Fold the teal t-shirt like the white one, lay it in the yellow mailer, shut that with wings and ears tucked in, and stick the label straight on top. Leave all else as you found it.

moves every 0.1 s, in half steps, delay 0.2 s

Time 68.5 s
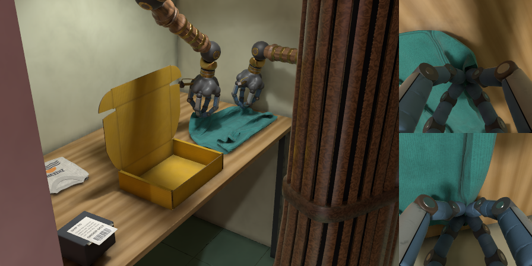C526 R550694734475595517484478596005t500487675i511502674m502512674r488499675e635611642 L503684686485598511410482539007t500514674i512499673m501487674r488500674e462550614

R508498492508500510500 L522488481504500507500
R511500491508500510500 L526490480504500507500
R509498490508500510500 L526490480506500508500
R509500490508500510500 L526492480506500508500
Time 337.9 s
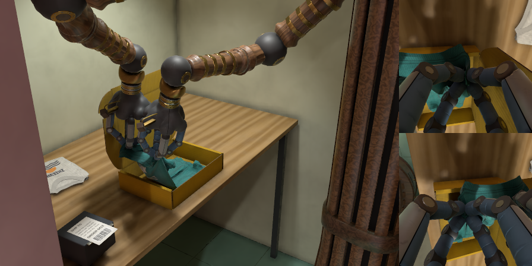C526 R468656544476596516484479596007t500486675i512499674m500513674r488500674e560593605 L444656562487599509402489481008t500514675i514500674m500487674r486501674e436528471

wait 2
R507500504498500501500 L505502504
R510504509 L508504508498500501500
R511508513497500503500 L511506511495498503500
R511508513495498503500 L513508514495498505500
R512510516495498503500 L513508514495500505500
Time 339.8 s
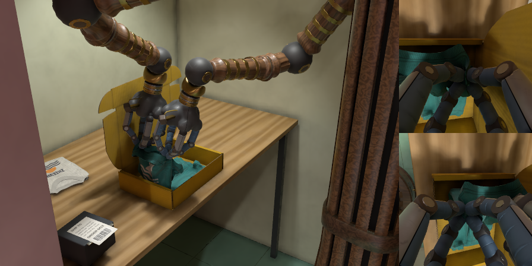C526 R477663557464593499480493598007t500486675i512499674m500513674r488500674e587606618 L453663575475597492405474480008t500514675i514500674m500487674r486502674e437538500

R520504526495498505500e538506519 L518502524493500504500
R518504524493498504500 L519504522493500504500
R518504524493496504500 L518504524494498507500
R518506524493496504500 L516504523494498507500
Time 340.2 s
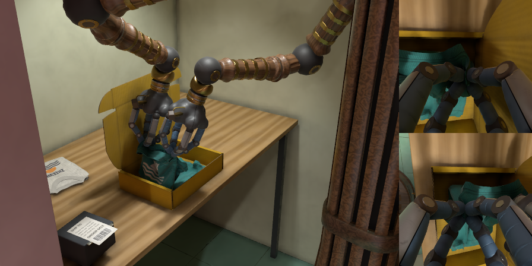C526 R480664562461592495479496598007t500486675i512499674m500513674r488500674e594607621 L456664580473595487406471481008t500514675i514500674m500487674r486502674e439540508

R516506523495498505500 L519504522492498506500e517508552
R517506521495498505500 L519506522492498506500
R517508519493498504500 L519508522495500505500
R516508519493498504500 L516508519495500505500
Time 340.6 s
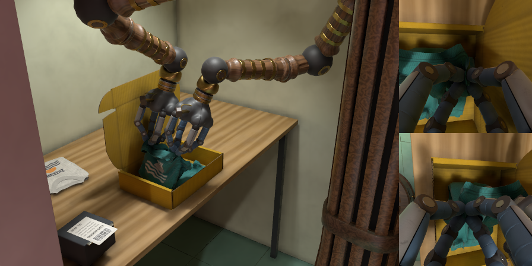C526 R484665567458590489476501597007t500486675i512499674m500513674r488500674e605609624 L460665585468593481408465482008t500514675i514500674m500487674r486502674e443543521

R516506519495498505500 L514506518495498505500
R514506516495498505500 L514506516495498505500
R514508516495498503500 L514506516495500505500
R512508516495498503500 L513506514495500505500
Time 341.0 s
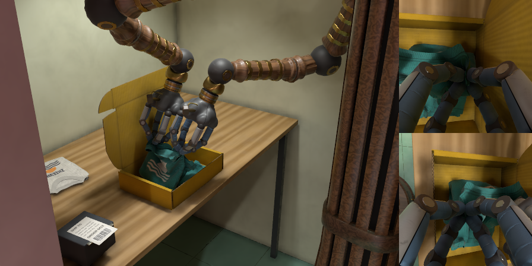C526 R486667571455588484475505597007t500486675i512499674m500513674r488500674e613609626 L463667589465591477410461482008t500514675i514500674m500487674r486502674e447545528

R511506513495498503500 L511506513
R511506513495498503500e514492516 L509506511497498503500
R510506509e510492515 L508504508497498503500
R505502505499500502500 L507502506498500501500
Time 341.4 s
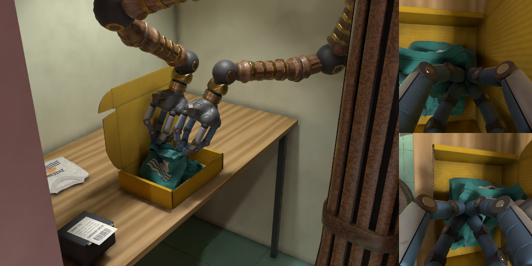C526 R489669574453586480473508596007t500486675i512499674m500513674r488500674e618609629 L465669592463589474411458483007t500514675i514500674m500487674r487502674e450548534

L504500501
R502498499
hold
hold
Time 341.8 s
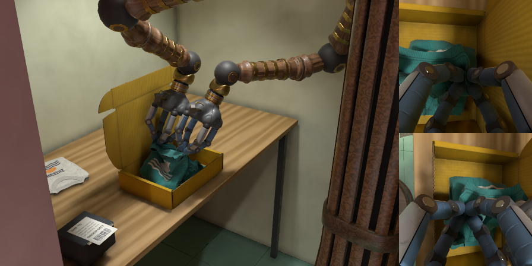C526 R489669575452586480473508596007t500486675i512499674m500513674r488500674e619608629 L465669593463589473411457484007t500514675i514500674m500487674r487502674e451548536

hold
hold
R504502501495500503500 L503500503497500503500
R505502505493500504500 L505502505495500505500
R506504508491502504500 L509504507492502506500
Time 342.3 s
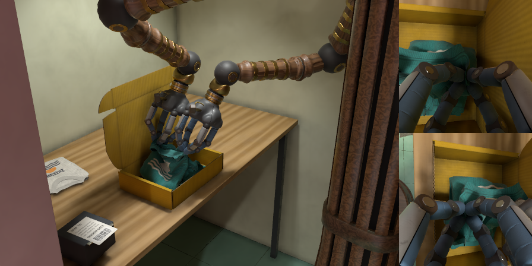C526 R489669575452585479473508596007t500486675i512499674m500513674r488500674e620608630 L465669593463589472411457484007t500514675i514500674m500487674r487502674e452549537

R508504508490502506500 L510504509490502506500
R510506509488502507500 L508504510488502507500
R508506510488502507500 L508506510488502507500
R508508510486502506500 L508508510488502507500
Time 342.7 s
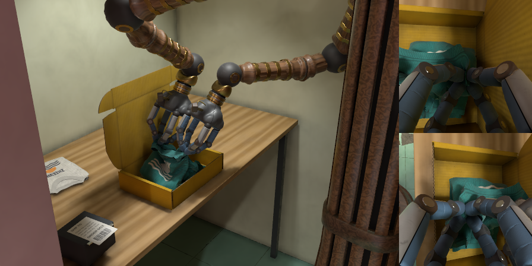C526 R490670577449582474474514595007t500486675i512499674m500513674r488500674e625608630 L466671595459585467413453487007t500514675i514500674m500487674r487502674e457551543

R509508511486502506500 L508508510487502509500
R511510511486502506500 L509508511487502509500e543514547
R509508511485504508500 L511508511487502509500e545514548
R510508509483504508500 L509506511487502509500
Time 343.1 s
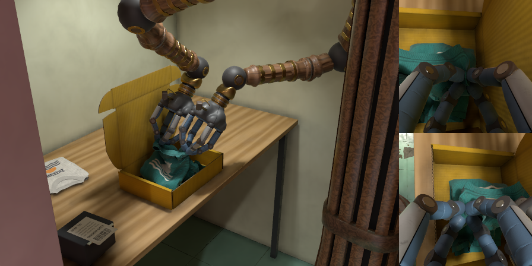C526 R491672579445577468474521594007t500486675i512499674m500513674r488500674e629608631 L467672597454580460415448493007t500514675i514500674m500487674r487502674e462553550

R510510509483502508500 L509508511485502508500
R509510511485502508500 L509508511485502508500
R507508512485502508500 L509510511487504509500
R510510509484502506500 L508510510487504509500
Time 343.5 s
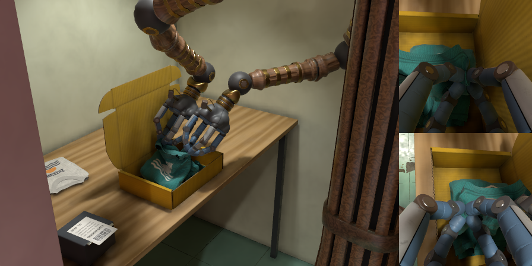C526 R493674581439568459475532591007t500486675i512499674m500513674r488500674e636606634 L469674600448571452419441501007t500514675i514500674m500487674r487502674e475558561

R509510507486504506500e504484522 L509510507487502509500
R508510508486504506500e502484521 L509508507487502509500
R507508506488502507500e499486518 L509508507488502507500
R507508506488502507500e500490515 L507508506490502508500
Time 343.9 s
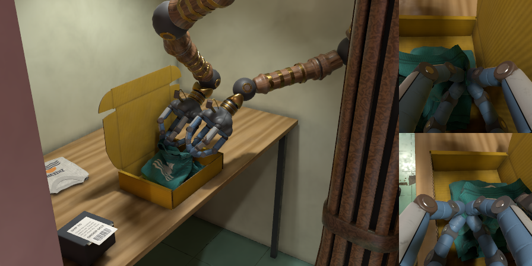C526 R494676583435561455476540588007t500486675i512499674m500513674r488500674e638604637 L470676602444563447423437508007t500514675i514500674m500487674r487502674e483562566

R507506506490502506500e500494508 L505506505492502506500
R505506505491502504500 L505506504492502506500
R504504501493500504500 L503504503495502505500
R502502499495500503500 L504502499497502503500
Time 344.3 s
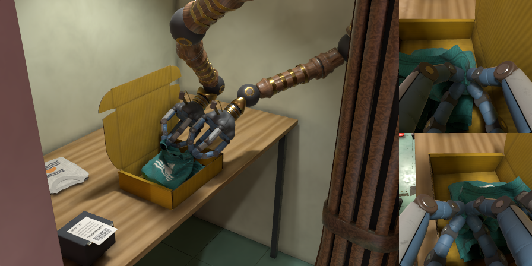C526 R496678586431553450475547585007t500486675i512499674m500513674r488500674e639602639 L472678604440555442426434515007t500514675i514500674m500487674r487502674e497568571

hold
hold
hold
hold
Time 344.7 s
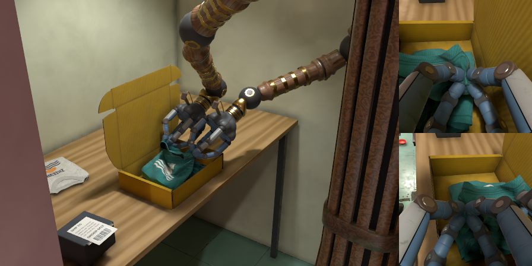C526 R496678586430550449474549583007t500486675i512499674m500513674r488500674e640603638 L472678604438552441428433517007t500514675i514500674m500487674r487502674e500570571

hold
R499498496 L499498496
hold
hold
L499498496
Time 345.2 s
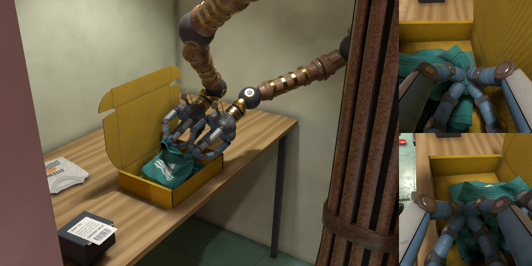C526 R496678586430550449474549583007t500486675i512499674m500513674r488500674e640603638 L472678604438552441428433517007t500514675i514500674m500487674r487502674e500570571

hold
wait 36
R502498501 L502498499
R503498503 L504498501499500498500
R505498504 L505496504
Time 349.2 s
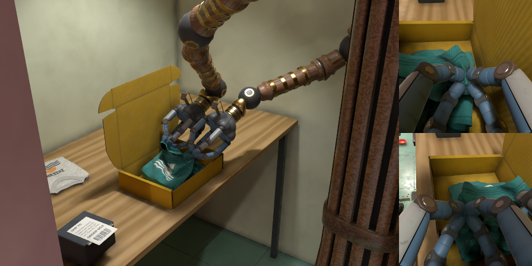C526 R496678586430550449474549583007t500486675i512499674m500513674r488500674e640603638 L472678604438552441428433517007t500514675i514500674m500487674r487502674e499570571

R505498504 L507496506500500500500
R507498506502502501500 L507496506
R507496506 L507498504
R507496506 L507496504
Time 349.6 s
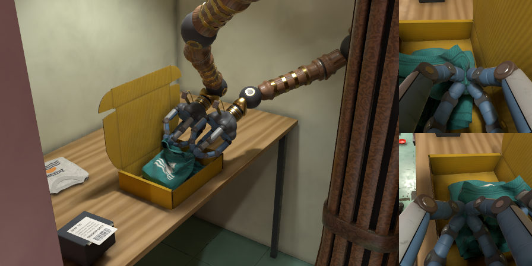C526 R497678588430550449475549583007t500486675i512499674m500513674r488500674e642602638 L473678606439552441427433517007t500514675i514500674m500487674r487502674e502570572

R507498506 L507496506
R507498506 L505496505
R505498505 L505498504501500498500
R505496505e498494508 L505498504
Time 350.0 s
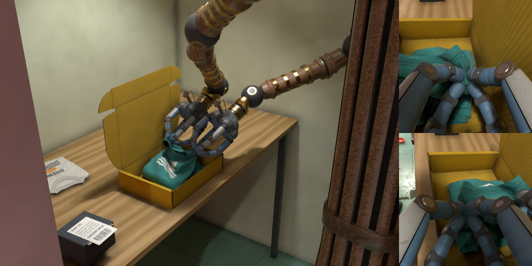C526 R499678590430550450475549584007t500486675i512499674m500513674r488500674e643602639 L475678608439552441427433517007t500514675i514500674m500487674r487502674e505570573

R503498503e498494508 L503498503
R502498501e498500501
Re498502499 L503498497
hold
